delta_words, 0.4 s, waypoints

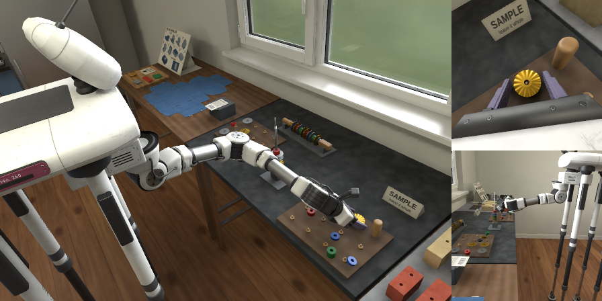R 337 872 737, 69 71 16, 22 0 -98, 64. Base. Camera 902, -7 58 81, 99 13 0

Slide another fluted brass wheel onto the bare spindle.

R right 0 close 19 B500500500
